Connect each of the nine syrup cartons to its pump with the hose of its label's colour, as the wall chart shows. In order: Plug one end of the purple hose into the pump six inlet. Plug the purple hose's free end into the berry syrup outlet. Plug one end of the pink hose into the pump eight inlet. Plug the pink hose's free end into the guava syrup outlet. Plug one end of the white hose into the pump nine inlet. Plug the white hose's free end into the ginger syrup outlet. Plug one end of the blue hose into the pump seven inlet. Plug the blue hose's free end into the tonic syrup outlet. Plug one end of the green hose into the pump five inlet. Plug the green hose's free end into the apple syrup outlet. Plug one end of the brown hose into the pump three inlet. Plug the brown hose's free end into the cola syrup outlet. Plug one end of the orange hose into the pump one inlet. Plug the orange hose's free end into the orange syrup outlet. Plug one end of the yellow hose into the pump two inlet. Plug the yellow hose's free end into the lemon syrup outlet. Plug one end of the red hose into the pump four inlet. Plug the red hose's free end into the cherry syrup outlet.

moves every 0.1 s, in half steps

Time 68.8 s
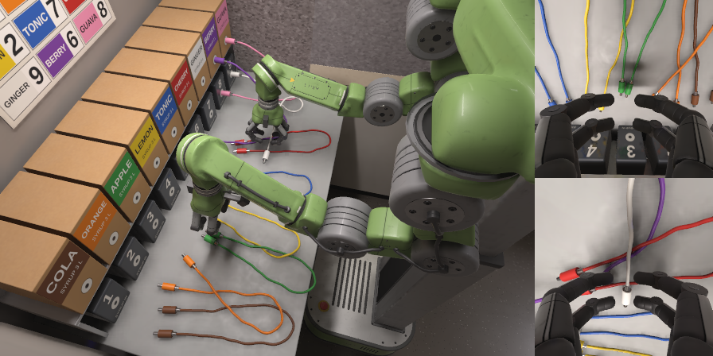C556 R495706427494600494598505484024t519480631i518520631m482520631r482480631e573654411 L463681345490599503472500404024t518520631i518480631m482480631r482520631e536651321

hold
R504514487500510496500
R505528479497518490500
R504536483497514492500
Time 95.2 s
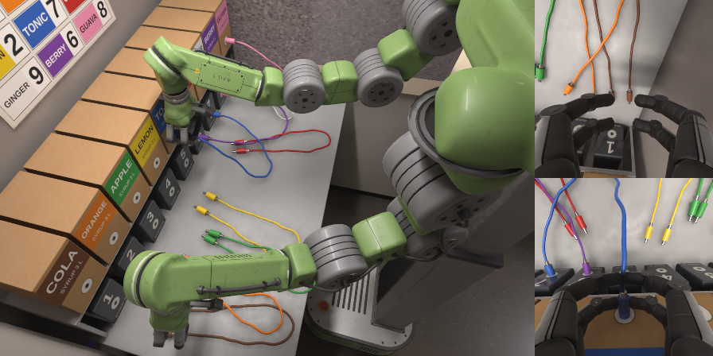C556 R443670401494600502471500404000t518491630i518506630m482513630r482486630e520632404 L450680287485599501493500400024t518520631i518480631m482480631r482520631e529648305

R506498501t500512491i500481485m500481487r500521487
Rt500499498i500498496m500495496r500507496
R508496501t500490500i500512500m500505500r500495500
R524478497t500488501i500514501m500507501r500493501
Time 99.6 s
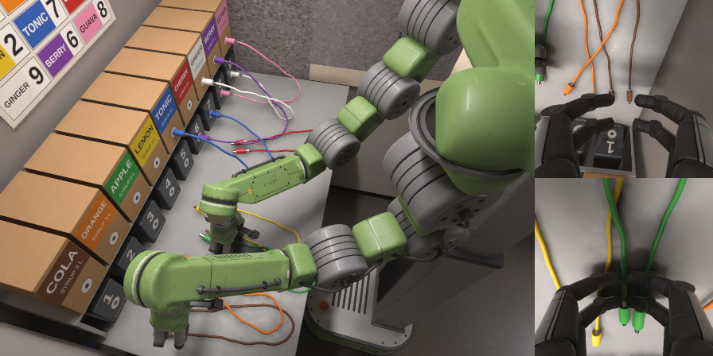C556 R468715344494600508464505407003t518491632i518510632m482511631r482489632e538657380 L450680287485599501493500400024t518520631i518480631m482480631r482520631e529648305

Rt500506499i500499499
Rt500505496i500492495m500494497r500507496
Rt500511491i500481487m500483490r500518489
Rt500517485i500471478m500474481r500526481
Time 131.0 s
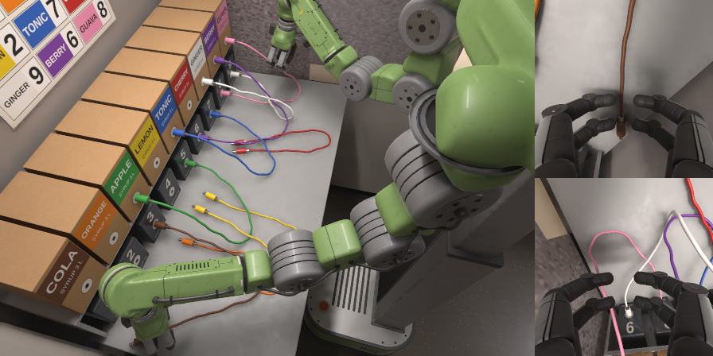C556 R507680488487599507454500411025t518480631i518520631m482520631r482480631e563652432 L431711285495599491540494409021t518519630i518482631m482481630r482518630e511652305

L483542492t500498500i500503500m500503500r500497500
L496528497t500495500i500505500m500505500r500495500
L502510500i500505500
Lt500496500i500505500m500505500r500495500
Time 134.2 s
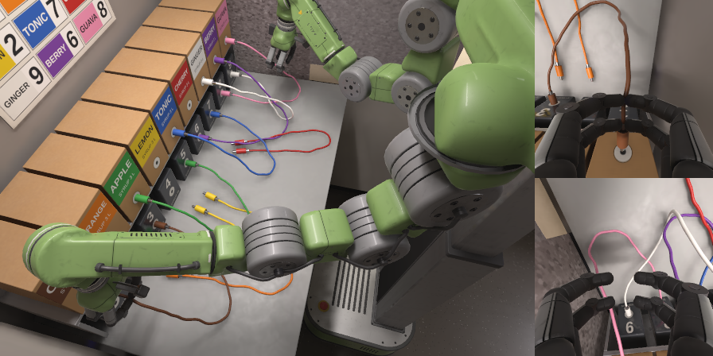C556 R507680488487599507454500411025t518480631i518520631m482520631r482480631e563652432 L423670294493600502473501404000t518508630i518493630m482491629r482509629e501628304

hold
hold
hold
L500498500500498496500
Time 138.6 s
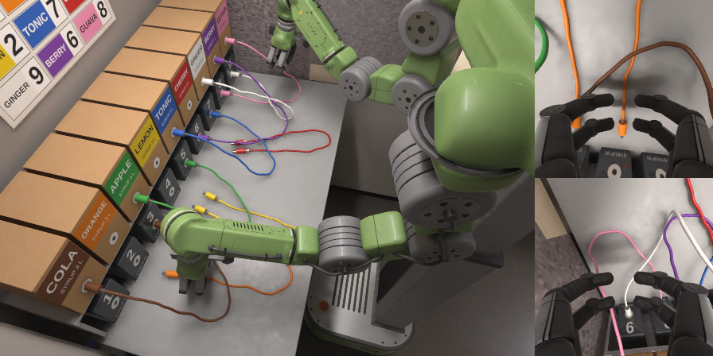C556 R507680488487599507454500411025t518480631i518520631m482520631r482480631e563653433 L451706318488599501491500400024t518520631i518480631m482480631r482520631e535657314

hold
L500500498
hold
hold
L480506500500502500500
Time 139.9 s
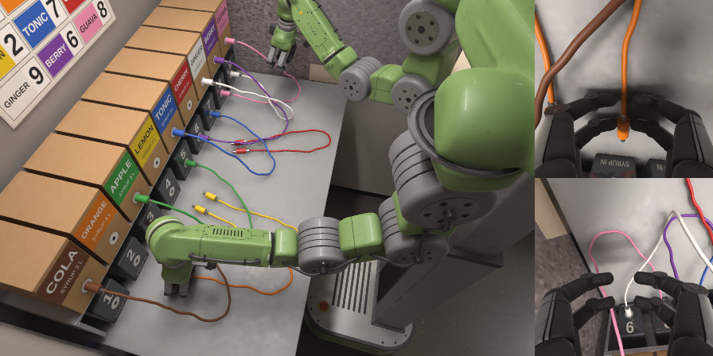C556 R508680488486599507454500411025t518480631i518520631m482520631r482480631e563653433 L439716319487599502488500401017t519517631i518484630m482484631r482516631e525658315

Lt500497500i500505500m500505500r500495500
Lt500497500i500505500m500500499r500499500
Lt500497500i500505500
Lt500496500i500505500m500499499r500501499
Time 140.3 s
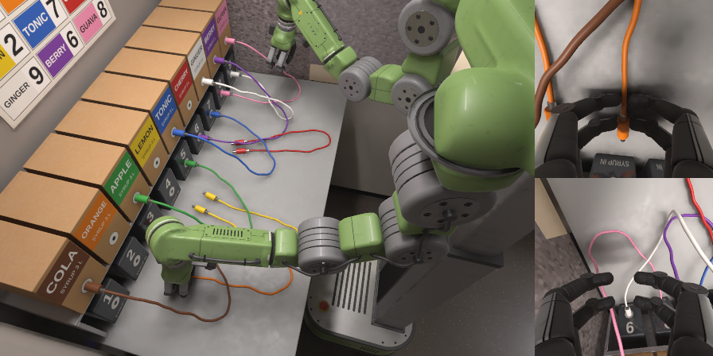C556 R507680488487599507454500411025t518480631i518520631m482520631r482480631e563653433 L439716319487599501488500401007t519513630i518490630m482484630r482515631e525659315

Li500505500
Lt500496500i500505500
Lt500496500i500505500
Li500506500
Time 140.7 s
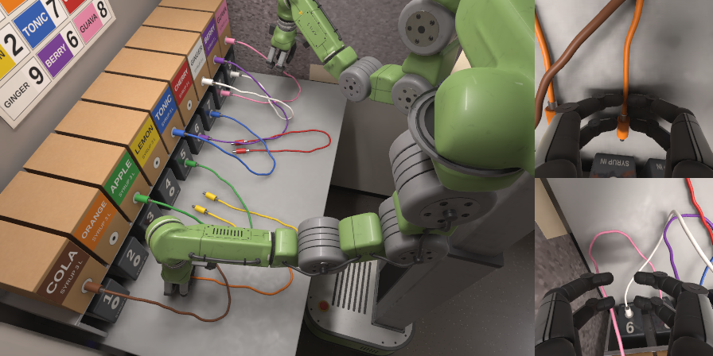C556 R507680488487599507454500411025t518480631i518520631m482520631r482480631e563653433 L439715319487599501488500401003t519510631i518492631m482484630r482516630e525658315

Lt500497498i500506497m500505498r500495498
Lt500490492i500517488m500516491r500483491
Lt500483486i500526478m500525483r500474482
Lt500481485i500528476m500527481r500473480
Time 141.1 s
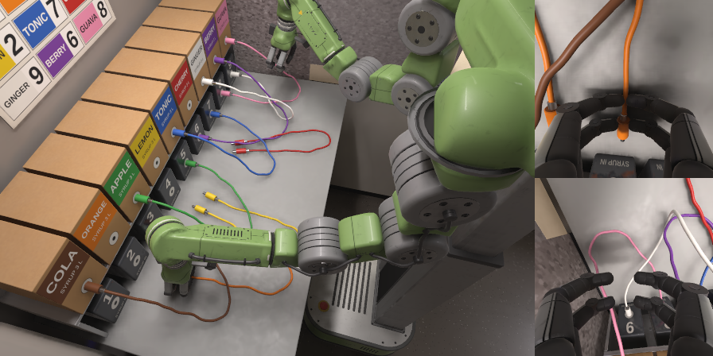C556 R507680488487599507454500411025t518480631i518520631m482520631r482480631e563653433 L439716319487599501488500401000t519509630i518493630m482486629r482514629e525659315

L502476500t500484488i500525481m500524484r500476484
L502444500t500488492i500520487m500519489r500481489
L500416500498504500500t500491494i500515490m500515492r500486492
L500404498494506499500t500489493i500518488m500517490r500483490
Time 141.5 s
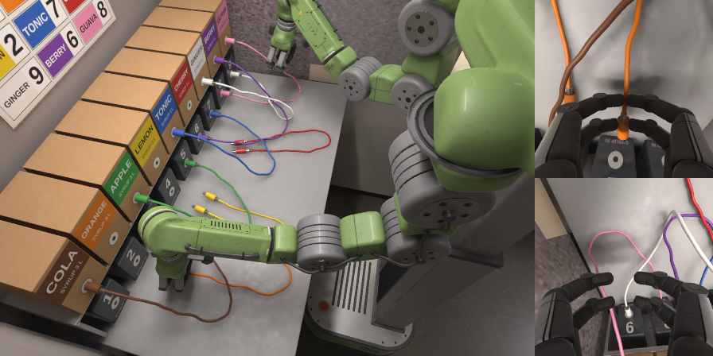C556 R507680488487599507454500411025t518480631i518520631m482520631r482480631e563653433 L439703319486599501487499401000t519510630i518493630m482486630r482514630e524655315

L483436494484514498500t500487491i500521485m500520488r500480488
L460482487474524499500t500485489i500523482m500523485r500477485
L449514462472520501500t500483488i500525480m500525483r500475483
L451524433475510507500t500481486i500527477m500527480r500473480
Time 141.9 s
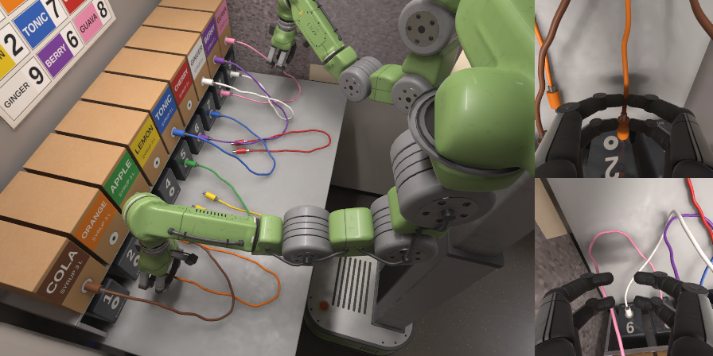C556 R507680488487599507454500411025t518480631i518520631m482520631r482480631e563653433 L431700313485598485474482405000t519509630i518493630m482486630r482514630e517650316

L456526419477504509500
L459520416479500511500
L465514430483500508500
L475510449487500508500
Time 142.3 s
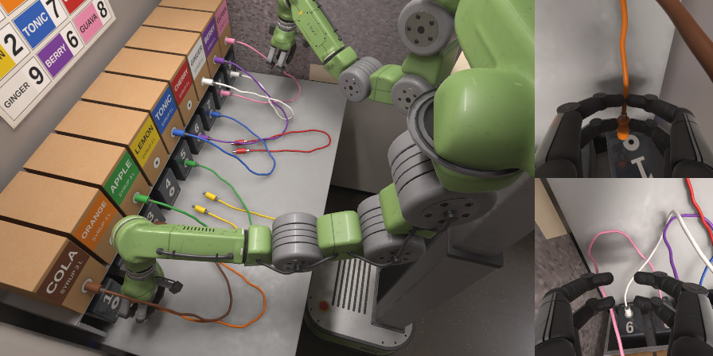C556 R507680488487599507454500411025t518480631i518520631m482520631r482480631e563653433 L423704298481594473475469408000t519509630i518493630m482486630r482514630e512651314

L484504472
L491500489t500482487i500527479m500526481r500473481
L496498499t500486490i500522484m500522486r500478486
Lt500489493i500517489m500517491r500483491
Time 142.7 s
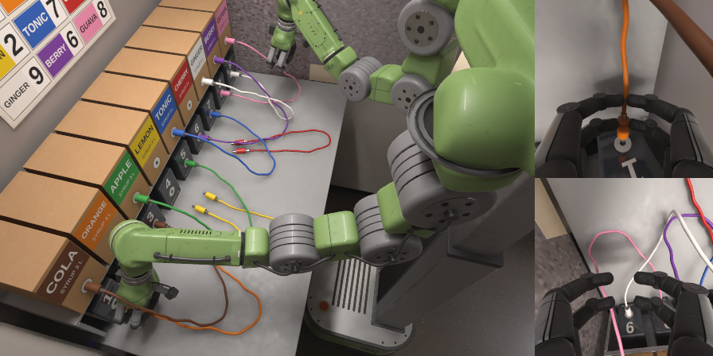C556 R507680488487599507454500411025t518480631i518520631m482520631r482480631e563653433 L420705295478593470476465409000t519509630i518493630m482486630r482514630e511652313

Lt500491495i500514492m500514493r500486493
hold
Lt500491494
L498500500i500515490r500486492
L492500501
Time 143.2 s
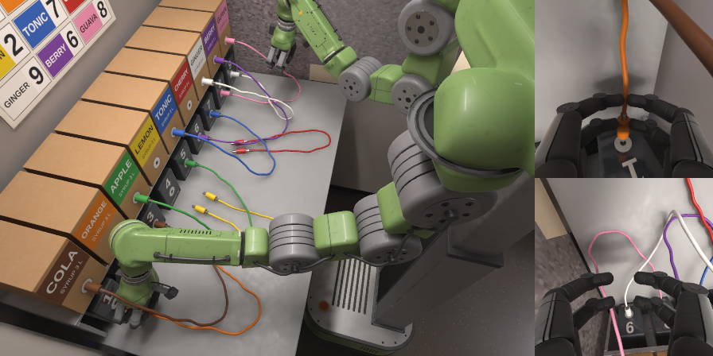C556 R507680488487599507454500411025t518480631i518520631m482520631r482480631e563653433 L420705295478593470476465409000t519510631i518493631m482486630r482514630e510652313

L490500501500498498500
L490498501
L490498501
L490498503
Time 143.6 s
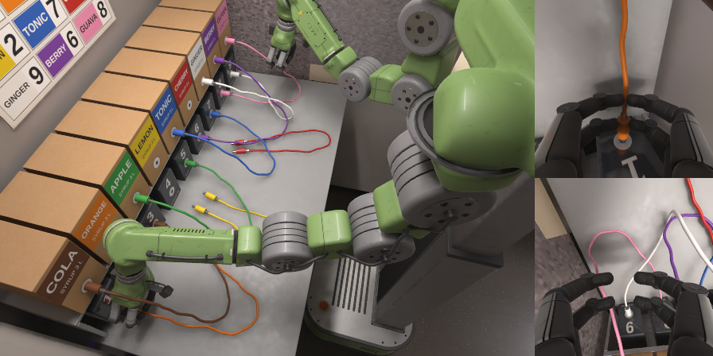C556 R507680488487599507454500411025t518480631i518520631m482520631r482480631e563653433 L417705295480593470476465409000t519510631i518493631m482486630r482514630e507650313

L490498503
L488498503t500488492i500518488m500517490r500483490
L486498504t500487491i500521485m500519488r500480488e486484502
L484498504t500485489i500523482m500522485r500478485
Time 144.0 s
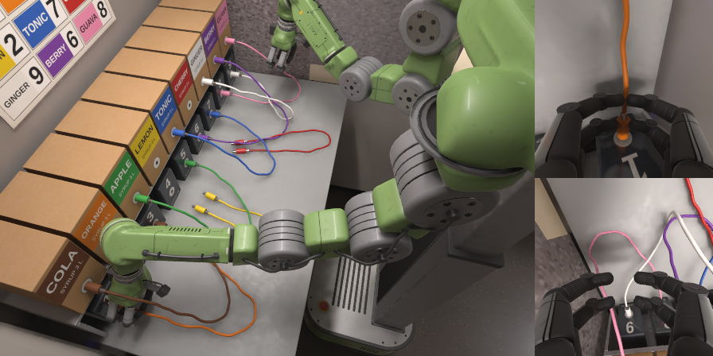C556 R508680488486599507454500411025t518480631i518520631m482520631r482480631e563653433 L415705295480593470476465409000t519510631i518493631m482486630r482514630e505648314

L482498504t500483487i500525480m500524483r500475483
L478496505t500482486i500527478m500527481r500473481
L477494507500502502500t500481485i500528476m500528480r500472479
hold
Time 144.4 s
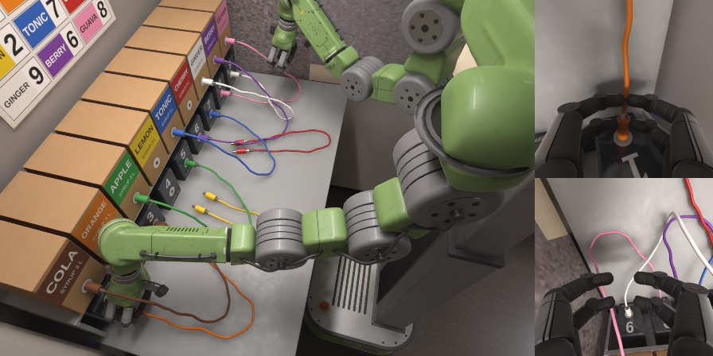C556 R508680488486599507454500411025t518480631i518520631m482520631r482480631e562653433 L414705296479593470476466409000t519509630i518494630m482486630r482514630e503647314

L486494504
L502496500i500527477
L506496499
hold
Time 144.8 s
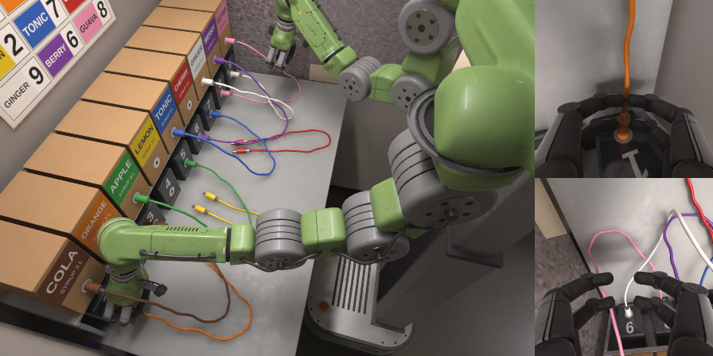C556 R507680488487599507454500411025t518480631i518520631m482520631r482480631e562653433 L414705296479593470476465409000t519509630i518494630m482486630r482514630e504648314

hold
hold
Lt499484488i500524481m500525482r500475482
L506498499t500494494i500511491m500514491r500486491
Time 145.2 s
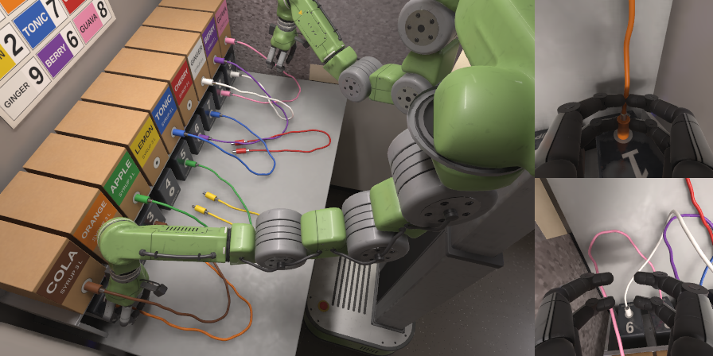C556 R507680488487599507454500411025t518480631i518520631m482520631r482480631e563653433 L414705296479593470476465409000t518509630i518494630m482486630r482514630e504648314

Lt500506499i500493498m500499498r500500498
L508494501t500510500i500486500m500494500r500506500
L518476512502500500500t500512501i500484501m500492500r500507500
L532458528506500497500t500508502m500493502r500507501
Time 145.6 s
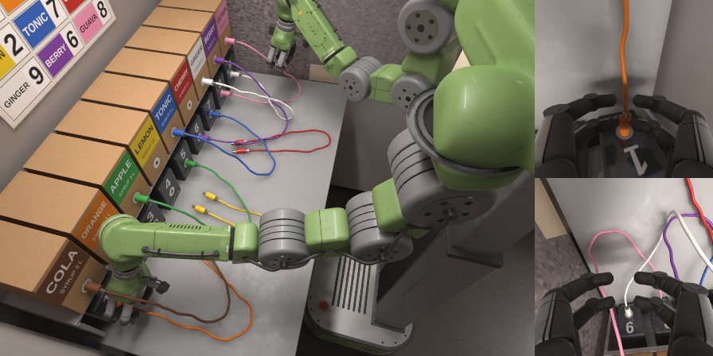C556 R507680488487599507454500411025t518480631i518520631m482520631r482480631e563653433 L416702298479593471476467409022t519520630i518481630m482481630r482519630e506648314

L548458548511500495500t500502501i500496501m500497501r500503501
L560468563517500494500t500498500i500502500m500501500r500499500
L567480570521504491500t500497500
L569490570523514489500i500502500m500502500
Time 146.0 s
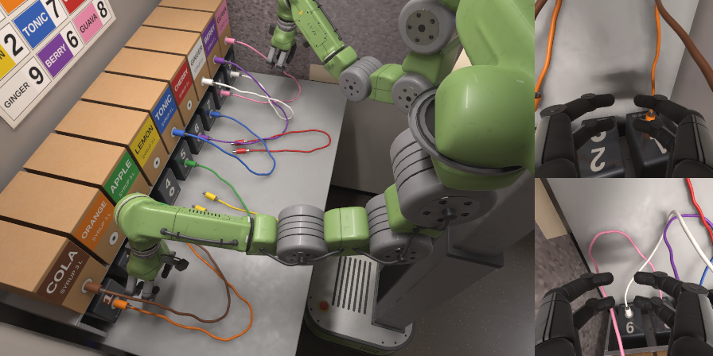C556 R507680488487599507454500411025t518480631i518520631m482520631r482480631e563653433 L429696312483597484472479406022t519519630i518481630m482480630r482520630e515649316

L570500558522530485500
L566510544522544483500r500499500
L556528531520548483500
L548544526514544486500
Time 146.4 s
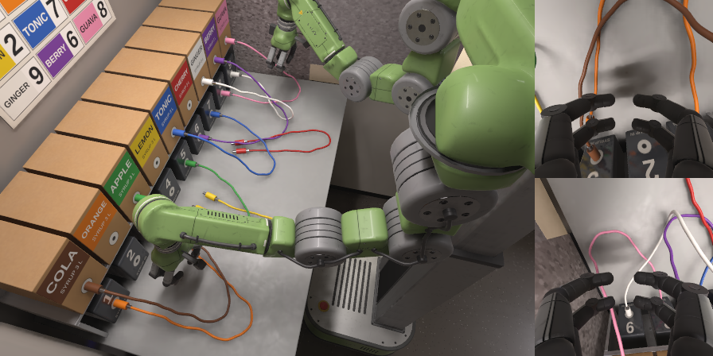C556 R508680488487599507454500411025t518480631i518520631m482520631r482480631e563653433 L442700321492600501443496418021t519518631i518481630m482481631r482519630e523650315

L538540546509528491500
L529526569
L520512566
L516502548
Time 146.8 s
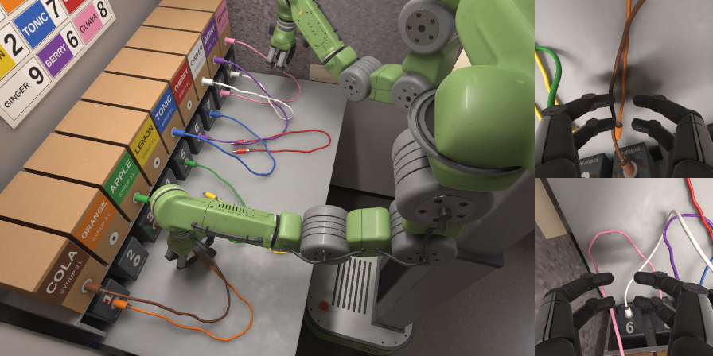C556 R507680488487599507454500411025t518480631i518520631m482520631r482480631e563653433 L448705334494600504436500423021t519518631i518481630m482481631r482519630e527653318

L507500527
L499502510
L498502500
hold
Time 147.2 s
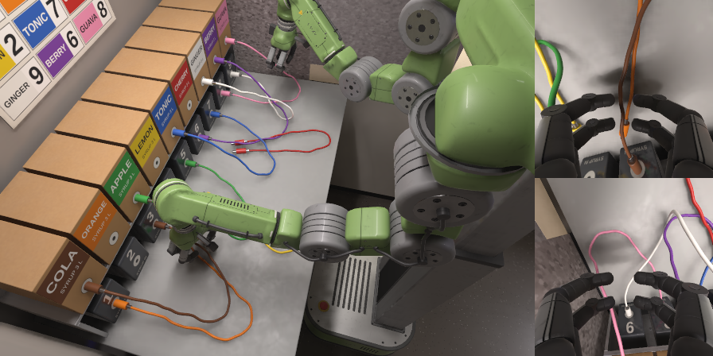C556 R507680488487599507454500411025t518480631i518520631m482520631r482480631e563653433 L448706337495600505436500423021t519518631i518481630m482481631r482519630e527653319

hold
hold
L491502477500506500500
L480504456500512502500e484490488
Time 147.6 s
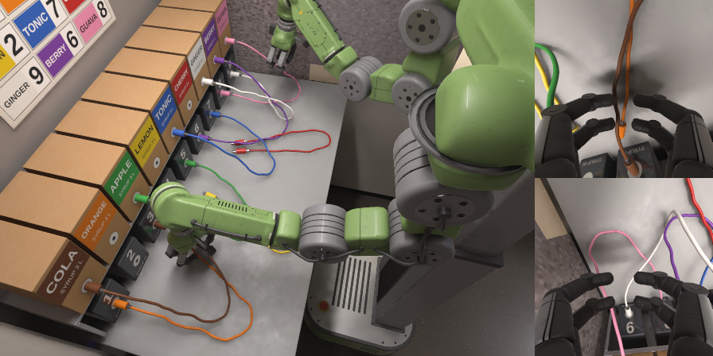C556 R507680488487599507454500411025t518480631i518520631m482520631r482480631e563653433 L447706335495600505435500424021t519518631i518481630m482481631r482519630e526653319

L471508445500514502500
L465514448500516502500
L464522470500512500500
L469524498500506500500
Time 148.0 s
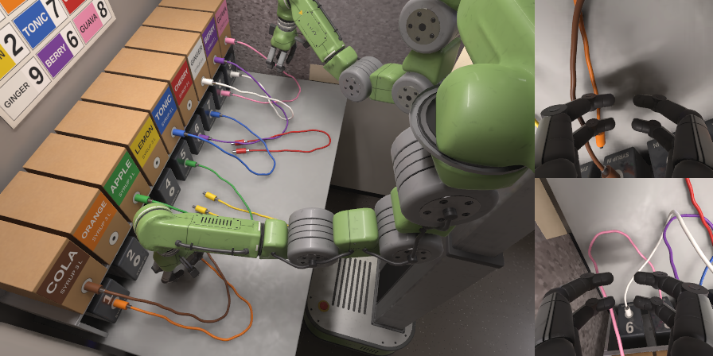C556 R507680488487599507454500411025t518480631i518520631m482520631r482480631e563652433 L440709325495600506428501431021t519518631i518481630m482481631r482519630e520651316

L487516526
L505504544
L516498548
L518496546500500502500
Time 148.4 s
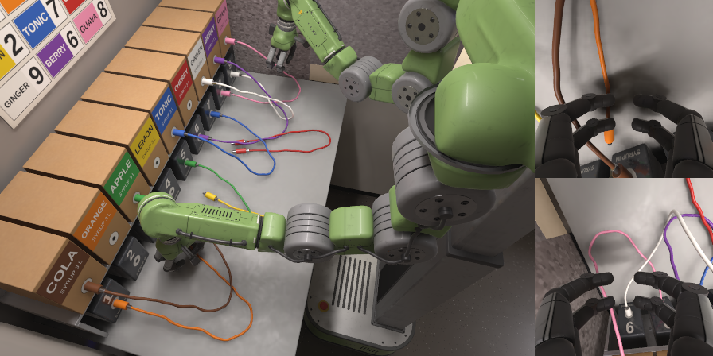C556 R507680488487599507454500411025t518480631i518520631m482520631r482480631e563652433 L439712333495600506427500432021t519518631i518481630m482481631r482519630e519652319

L513498539
L510496529
L506498515
hold
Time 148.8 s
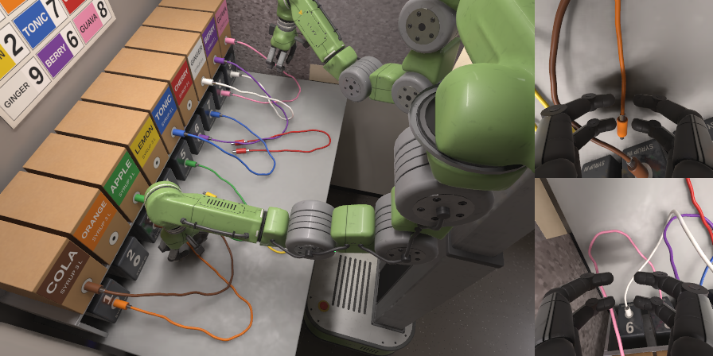C556 R507680488487599507454500411025t518480631i518520631m482520631r482480631e563652433 L441711339495600506427500432021t519518631i518481630m482483630r482519630e520653321

hold
hold
L502506504m500498501
L503516506
L502518504m500497501
